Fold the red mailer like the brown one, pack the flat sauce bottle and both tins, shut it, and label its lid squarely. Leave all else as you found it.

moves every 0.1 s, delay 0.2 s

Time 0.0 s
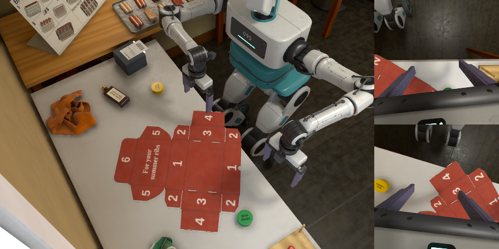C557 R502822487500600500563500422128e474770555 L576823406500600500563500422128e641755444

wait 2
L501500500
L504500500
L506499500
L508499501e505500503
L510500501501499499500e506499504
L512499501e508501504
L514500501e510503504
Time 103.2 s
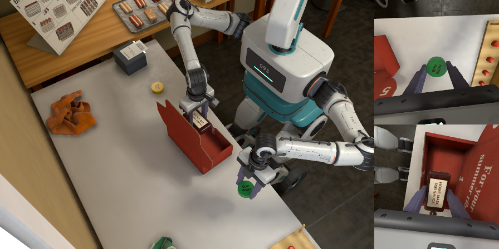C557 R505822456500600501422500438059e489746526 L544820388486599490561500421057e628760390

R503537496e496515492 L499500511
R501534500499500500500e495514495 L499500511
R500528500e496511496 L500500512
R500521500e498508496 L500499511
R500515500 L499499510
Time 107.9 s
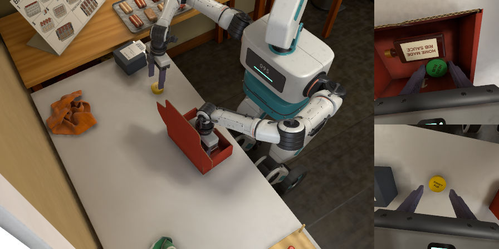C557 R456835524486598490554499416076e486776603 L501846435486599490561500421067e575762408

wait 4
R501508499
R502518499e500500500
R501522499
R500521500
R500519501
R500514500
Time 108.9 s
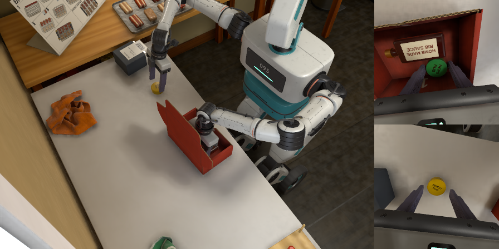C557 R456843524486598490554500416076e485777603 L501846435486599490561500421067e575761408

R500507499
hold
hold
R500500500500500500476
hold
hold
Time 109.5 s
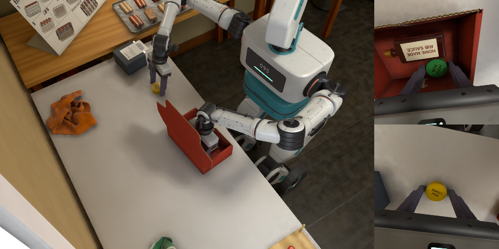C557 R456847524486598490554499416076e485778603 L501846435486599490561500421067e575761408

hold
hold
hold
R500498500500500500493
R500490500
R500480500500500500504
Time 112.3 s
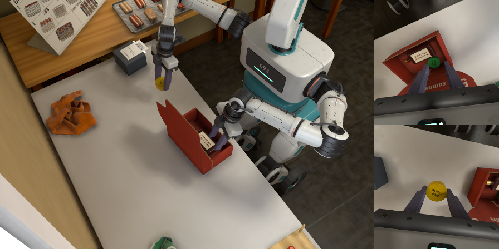C557 R467819503485598491557501418057e479760581 L520817433468595500526509404045e608755394

R525501455e498487455 L517495488501517507500
R524500455499499500500e501488454 L514495486501517507500
R524500455500498499500e504490453 L511495484501517508500
R524501455e506493453 L509495483501518508500
R523504456499498500500e508496455 L508495481501518507500
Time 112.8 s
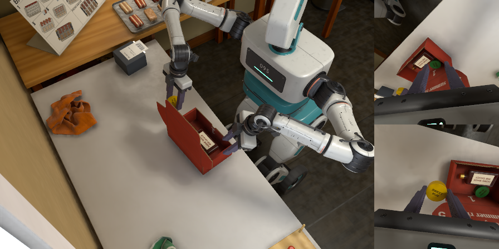C557 R481819475486599490559500420057e478752555 L529814426455588516489513401045e629766389

R519511460 L506494479501517507500
R513521467 L504494478501517507500
R504529478 L502493477500518508500
R497534488 L502494477500518508500
R495534494 L502494477500517508500
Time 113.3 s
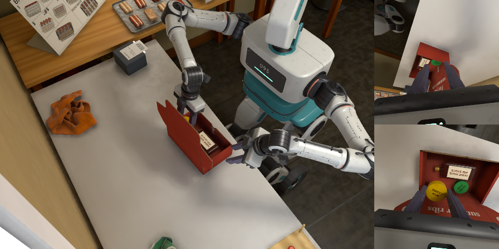C557 R490828455486599490561500421057e481754534 L532811414452581534455511411045e638774388

R495531496 L502494478501517508500e496502499
R497524498 L502493478501517508500
R498518499 L502493478500517508500
R499514500 L502495481500515506500
R499511500500499500510 L502497485500511505500
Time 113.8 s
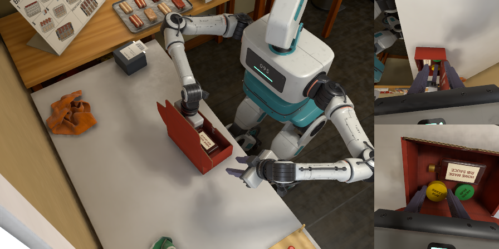C557 R488843453486599489561500421057e479762531 L533808402454573549431504428045e634776387

L501499492500506503500
R500501500
hold
hold
hold
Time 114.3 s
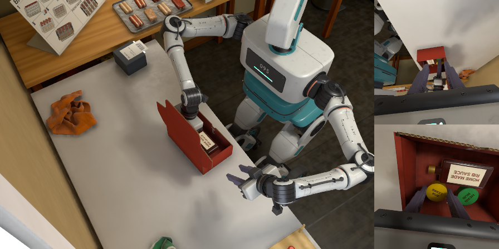C557 R488846453486598489562500421057e478763531 L534807397457570556421500439045e631777387

hold
hold
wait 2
R502486502e502491502 L488499494500500500507
R505471504e504482506 L475498489
R506459505 L464498485
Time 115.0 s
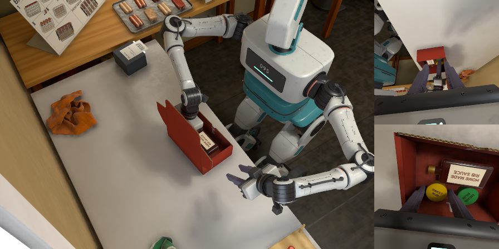C557 R488846453487599489562500421067e479762532 L533806397456570556421500438045e628777387

R507453507500501499473 L459498482
R507455514500505496500 L462498484
R505464520500510493500 L470499488
R502477523499513491500 L483499493
R500488524499514489500
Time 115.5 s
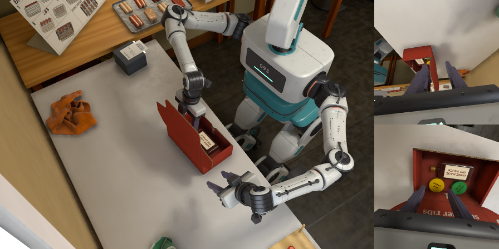C557 R491821459491599489555496417044e480752540 L513805388457570557421501439052e604775389

R499494525499515488500
R498495523499515489500e495503528
R497495522500515489500
R495495521500515489500
R492495520499515489500
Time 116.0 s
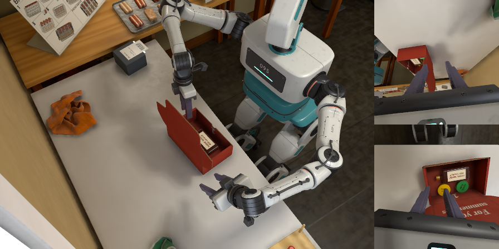C557 R491817471506599487531486406040e477754556 L512805388457571556421500439052e602774390

R490494518499515489500
R489493516499515488500 L500500500
R486493514499515489500
R483492512499515489500
R481492510499515489500
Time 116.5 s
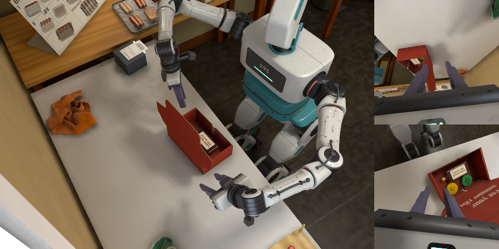C557 R485813482524595479495480402040e476760570 L512805388457571556421500439052e602774390

R480492509499515489500
R479492508499515489500
R479492506499515489500e501503509
R479492504499515489500
R479492502499515490500
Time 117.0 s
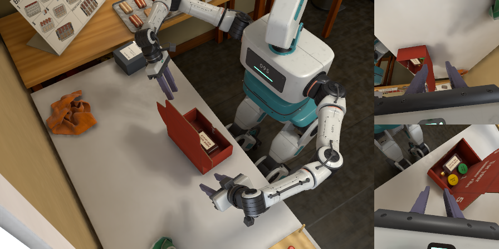C557 R475809487535588469466481408040e476764577 L512805388457571556421500439052e602774390

R480493500499515490500
R482493496499515489500
R483494491499515489500
R484495486499515489500
R486495483499514490500
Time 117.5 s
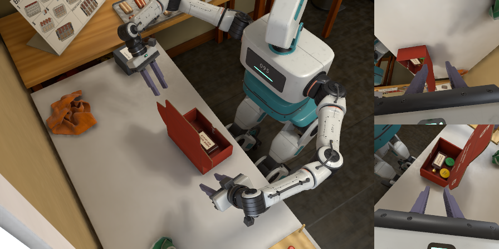C557 R464804486543578455436491424040e476766578 L512805388457571556421500439052e602774390

R488497484499512491500
R491498487499510493500
R495499493499506497500
R498499498
hold
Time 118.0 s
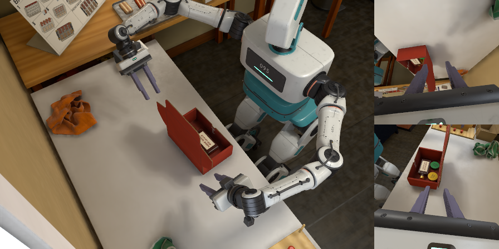C557 R458803479543571444421500439040e474767575 L512805388457571556421500439052e602774390

hold
R506502491 L498502502
R513506481e500496493 L497503505
R519510475 L495504507
R522511473 L494504508e500498500
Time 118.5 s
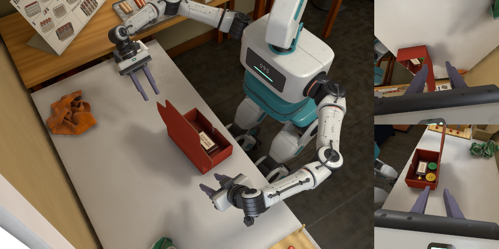C557 R460803476543571444421500439040e474767573 L511806389457571556421500439052e602775390

R523512472 L494505509
R523512471 L494505509
R523512471 L494505508
R522512472 L494505509
R519509476 L494505509
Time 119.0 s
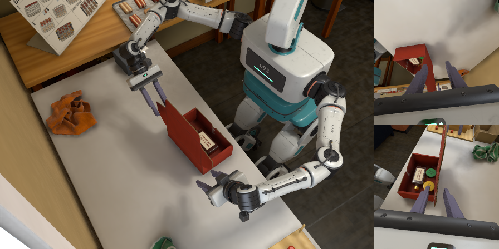C557 R473811459543571444421500439040e473767565 L508808394457571556421500439052e602775390

R514507482500500500460 L494505508
R508504491 L495504507
L496503506
R500500500 L498501503
hold
